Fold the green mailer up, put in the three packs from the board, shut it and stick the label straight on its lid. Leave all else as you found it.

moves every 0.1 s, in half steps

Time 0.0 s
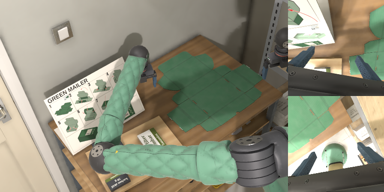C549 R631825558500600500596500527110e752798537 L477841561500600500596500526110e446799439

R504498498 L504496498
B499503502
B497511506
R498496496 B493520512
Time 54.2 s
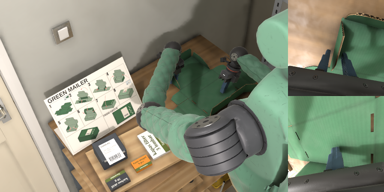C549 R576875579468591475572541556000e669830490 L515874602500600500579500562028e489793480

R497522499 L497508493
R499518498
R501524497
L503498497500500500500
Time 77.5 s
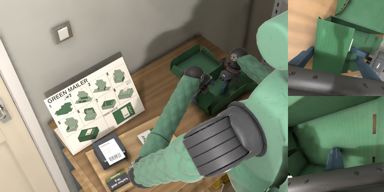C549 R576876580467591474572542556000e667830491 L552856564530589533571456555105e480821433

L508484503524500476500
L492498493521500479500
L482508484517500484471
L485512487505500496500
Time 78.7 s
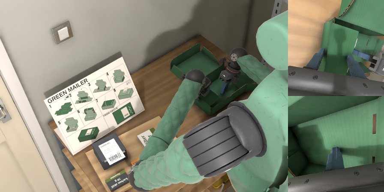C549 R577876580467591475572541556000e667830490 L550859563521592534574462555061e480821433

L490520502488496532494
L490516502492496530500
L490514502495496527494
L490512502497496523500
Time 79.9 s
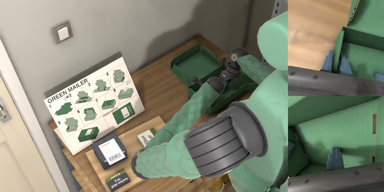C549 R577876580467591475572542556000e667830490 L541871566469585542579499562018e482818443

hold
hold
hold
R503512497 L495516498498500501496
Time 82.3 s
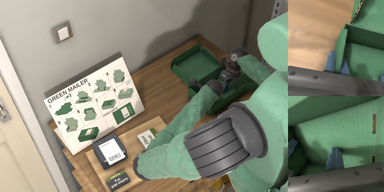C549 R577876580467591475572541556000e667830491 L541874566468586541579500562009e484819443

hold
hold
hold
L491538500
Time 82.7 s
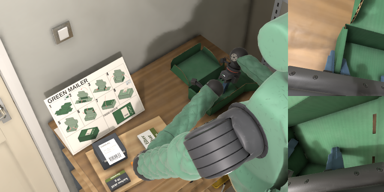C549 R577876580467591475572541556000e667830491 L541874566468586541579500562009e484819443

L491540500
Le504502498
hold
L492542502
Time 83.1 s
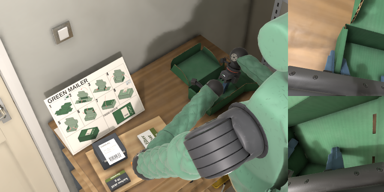C549 R577876580467591475572541556000e667830491 L541874566468586541579500562009e483818443

hold
hold
hold
L491532500506498504504
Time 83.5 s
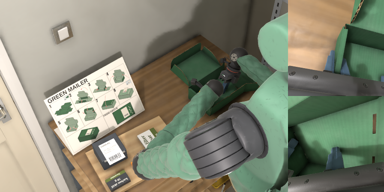C549 R577876580467591475572541556000e667830491 L541874566468586541579500562009e484818443

L491524500
L491516500
L494508501
L492510502
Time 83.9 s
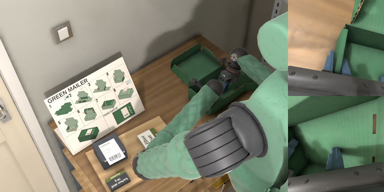C549 R577876580467591474572542556000e667830491 L541874566468586541578500562013e483818443

L494514501
L493516499
L493518499504500505494
hold
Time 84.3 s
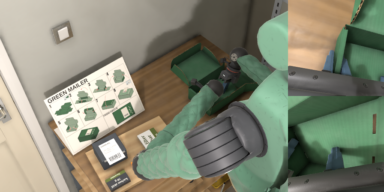C549 R577876580467591475572541556000e667830491 L541874566468585542578499562013e484818442

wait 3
L493518499503500503497
hold
L493522499
L493526499
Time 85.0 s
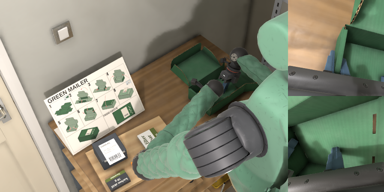C549 R577876580467591475572541556000e667830491 L541874566468585541579500562009e483818443

L493530499
L493534499
L493536499
hold
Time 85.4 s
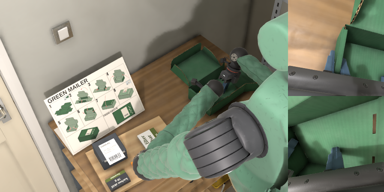C549 R577876580467591475572541556000e667830491 L541874566468585541579500562009e484818443

hold
hold
L493540499
L493542499
L493544499
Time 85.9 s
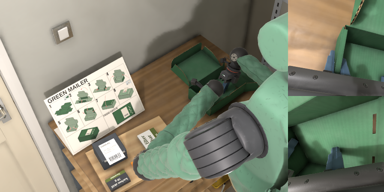C549 R577876580467591475572541556000e667830491 L541874566468585541579500562009e484818443

hold
L493542499506498504508
hold
hold
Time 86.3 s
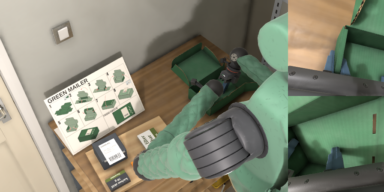C549 R577876580467591475572541556000e667830491 L541875566469586540578500562010e484819443

hold
L492540502
hold
hold
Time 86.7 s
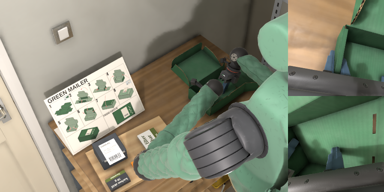C549 R577876580467591475572541556000e667830491 L541875566469586540578500562010e484819443

hold
R503500497 L492540502510500507510
R504490498 L492540502510500507503
R503476501504500498500
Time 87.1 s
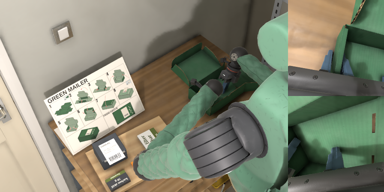C549 R577875580468591475572541556000e667830491 L541875566470587540579499562020e484819443

R502462505506500499500 L489538501
R503456507506500499500
R503458507506502499500 L489536501509498511496
R502458508507502501500 L490526502e502500504
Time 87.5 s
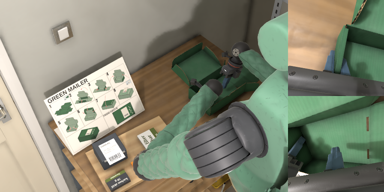C549 R578867582468593480573538558000e669829492 L541875566470587539579500562010e484819442

R502460508505502502500 L493512503
R502460508505500502500 L493498503
R503458507507500501500 L493488503
R502456505506502499500 L488488497
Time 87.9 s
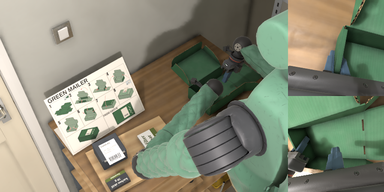C549 R578859584467593484573536559000e671829493 L541874566468585541579500562010e483819443

R504458505506502499500 L482490484
R510462507506500499500 L469496470
R516466510506500499500e499494512 L457498463e464494470
R519468513504500500500e500494513 L449500460e458492466
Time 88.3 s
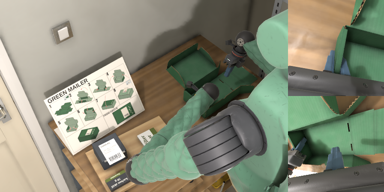C549 R581851587467594488573533560000e673827494 L533873561466584543578500562009e477818437

R520472515504500500500 L449500460e460494465
R522470519504502500500 L450500459e461494463
R517472519504502500500 L454500462e465494466
R496484520502500499500 L464500470e475494474
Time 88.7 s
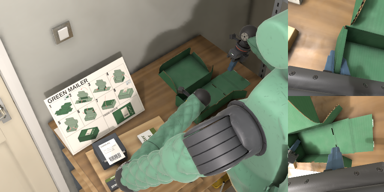C549 R585845591467594492574531560000e675826496 L523873553467584543578500562009e468817429

R473498523499500498500 L475500479500500500515e484496485
R459504525498500496500 L484500490
R458504524498498496500 L492498497
R459504525497498497500 L495496498
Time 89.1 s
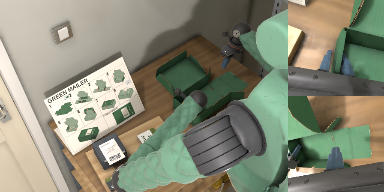C549 R577846597469595489574531560000e669824503 L521873551467584542578500562024e465816426

R461506526 L499488494500502500500
R461508526499500498500 L511460480493502494500
R462512524 L523432468485500487500e489490509
R463512526499500498500 L529422467478500481500
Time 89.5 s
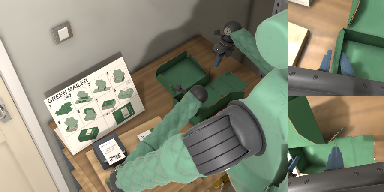C549 R569849603470595488574531560000e660823509 L523863547472589536579499562024e463815425

R463512526 L530430475476500480476
R461512526 L540452495473500479500
R461512526499500498500 L548478513473500479500
R464512527 L552512527475500479500
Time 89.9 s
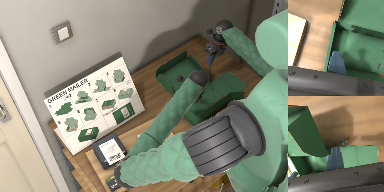C549 R561852609471595486574531560000e652821515 L532856547486597519579499562000e467815432

R465510525 L546544529478500477500e548506548
R477506513500500500500 L530570517479500474500
L513582505482502475500
L504570498490502483500
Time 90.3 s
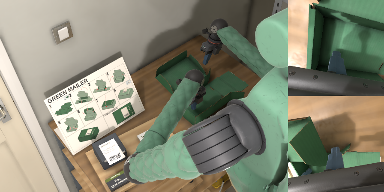C549 R557854612472595486574531560000e647819518 L538871551503600504579495561000e476818437

L501548497
L498534496
L499526498
L500522500
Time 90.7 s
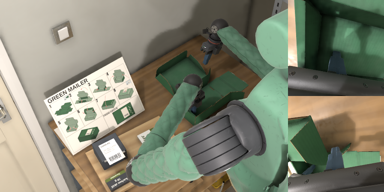C549 R557853612471595486574531560000e647819518 L538877551505600504579494561000e478819436

L499530498
L499532498
hold
hold
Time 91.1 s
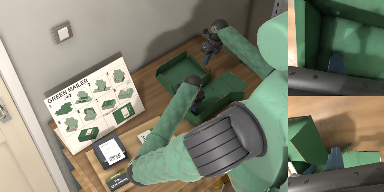C549 R557854612471595486574531560000e647819519 L538877551505600504579494561000e478819436

hold
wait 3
R498496501
hold
hold
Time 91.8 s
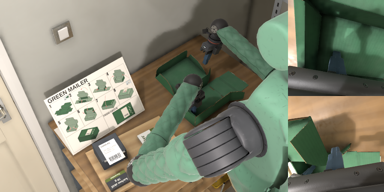C549 R557854612471595486574531560000e647819519 L538877551505600503579494561000e478819437

hold
R490522498 L499526498
R480548496500498500500 L499522498
R481562493 L499520498
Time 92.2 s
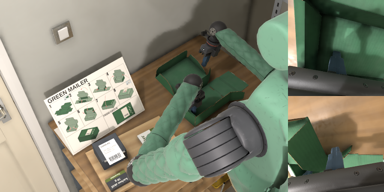C549 R555859612471595486574531560000e645819518 L538877551504600503579494561000e478819437

R493558494
R525532497503500501500
R555506499503500503500
R574494488503500503500 L500520500
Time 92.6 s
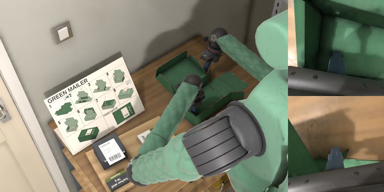C549 R560867612471595487573531560000e649821516 L538877551505600503579494561000e478819436

R568492471505500502500
R554492455506502499500
R539492447508502498500
R520498438508500498500
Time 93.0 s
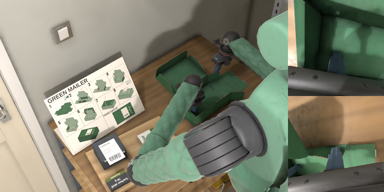C549 R571866604470595492574528561000e662824506 L538877551504600503579495561000e478819436

R508504435508502498500
R489510432511502499500e512524444
R475514436513502500500
R463514449513502500500
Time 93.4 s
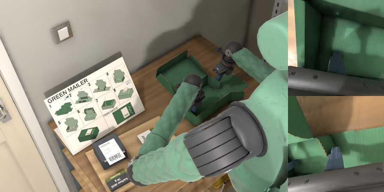C549 R570868590471596500575523562000e667829494 L538877551504600503579494561000e478819437

R458512462512502501500
R454514472512500501500
R453512484512500501500
R454510495507500501500
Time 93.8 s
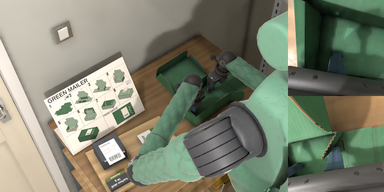C549 R561871585470595509575518564000e664832489 L538877551505600503579494561000e479819437

R460504503
R468502506501500502500
R477500506
R486498504
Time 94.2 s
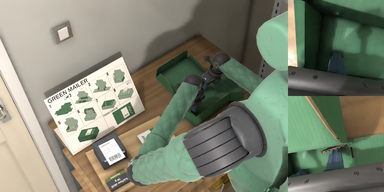C549 R554872586469595510575517564000e658832490 L538877551505600503579494561000e479819437

hold
hold
hold
R513460490499500498500
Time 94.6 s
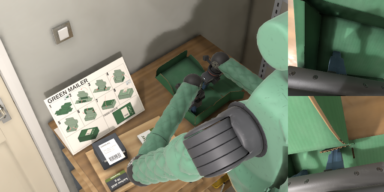C549 R553871586470595510575518564000e658832491 L538877551505600503579494561000e479819437

R526424479498500496500
R540416473496500495500
R553430467494500492500
R570450461493500490500
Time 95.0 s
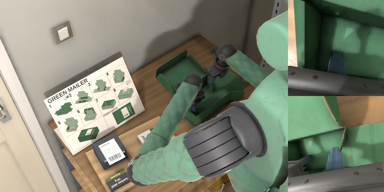C549 R563856580474596507576516563000e664831491 L538877551505600504579494561000e479819437

R585466455494500487500
R591486449493500485500e560492477
R591498443493498484500
R590504441493498484500
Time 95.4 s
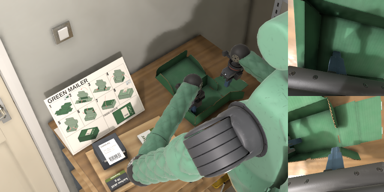C549 R581853569483599503577511563000e678829485 L538877551504600504579494561000e478819437

R588508442493500484500
R575524448493500485500
R560542457495500489500
R536566473
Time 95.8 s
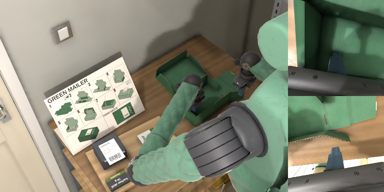C549 R596860560492600499578507563000e691826478 L538877551504600504579494561000e478819437

R517580490
R511554519
R510516550
R499494566
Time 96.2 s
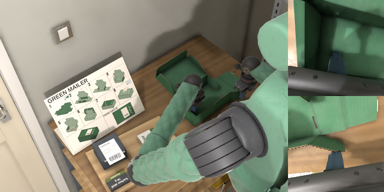C549 R598869566492600499578507563000e692826478 L538877551505600504579494561000e479819437

R483492565
R468490556e450506549
R459492545500500500500e445506543
R448496530
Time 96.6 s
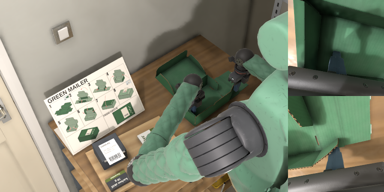C549 R592868578492600498578507563000e684826487 L538877551505600503579494561000e478819437

R440498518500500500500
R435502501497500503500
R432502487496500506500
R444504473494500507500
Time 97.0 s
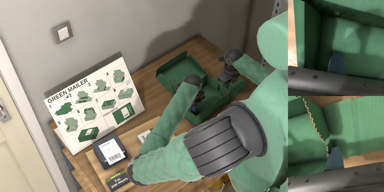C549 R578869578490599496577511562000e673828491 L538877551505600503579494561000e478819437

R455506468494500507500
R466508460494500507500
R477508455496500506500
R486506454
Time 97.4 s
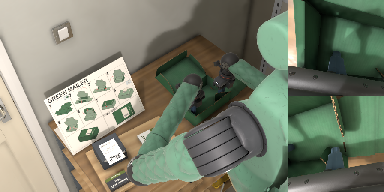C549 R572871570485599492577517562000e670831487 L538877551505600503579494561000e479819437

R493502457499500503500
R502500466
R505500473
hold
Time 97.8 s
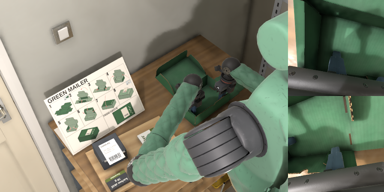C549 R572872563484598492577517562000e672832482 L538877551505600504579494561000e479819437

R501500493
hold
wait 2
R493458510508500503500
R490418522513500505540
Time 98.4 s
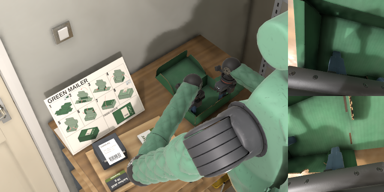C549 R572869564483598494577517562000e672832482 L538877551505600503579494561000e479819437

R500410538515502504540
R514432551512502501540
R533462566507500497540e503486545
R548482581504500494540e504480553
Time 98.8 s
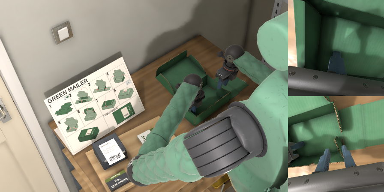C549 R575855574483598502577512563040e674829489 L538877551505600504579494561000e479819437

R555498582500500491530e509478553
R557506582498500492500e509474553
R557530571496500491500e507478543
R555550563495500489500
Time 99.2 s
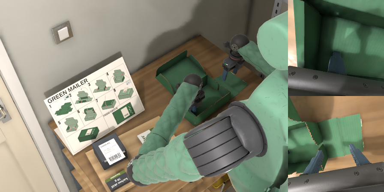C549 R587857592488599501577509563070e676824499 L538877551504600503579494561000e478819437

R554564555493500490500 L500522496
R549562550493500490500
R532558532
R511552510
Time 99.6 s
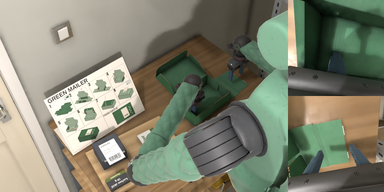C549 R597871602495600496578507562070e676822504 L538877551504600504579494561000e478819436

R498536496
R495518494 L502524495
R489508490
R482502484
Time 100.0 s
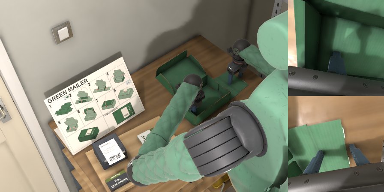C549 R596877601495600497578506562071e676822503 L538877551504600504579494561000e478819436

hold
R491502491
hold
hold
R492500493
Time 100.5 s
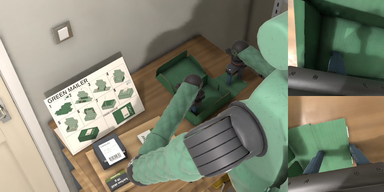C549 R595877600496600497578505562071e675823503 L538877551504600504579494561000e478819437

R491498491
R491494491
R491488491
R490480492495498504500
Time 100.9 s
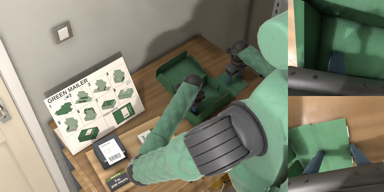C549 R594876600496600497578505562072e675823503 L538877551504600504579495561000e478819436

R489474490494498507500
R485468487493500510500
R482464484490500511500
R477462480487500515500
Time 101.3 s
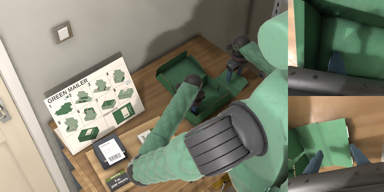C549 R593869599491599493578512562072e675822503 L538877551504600504579495561000e478819436

R474462477488500517486
R471466476486498517500
R470474474486498517477
R468486473489500514500
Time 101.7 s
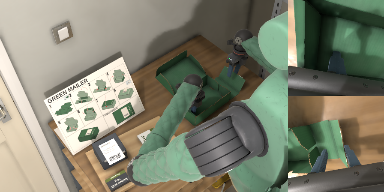C549 R590860596483598486576522561045e674822504 L538877551504600504579494561000e478819436

R464498470493500508485
R465506472
R469516475495498504486
R472528478
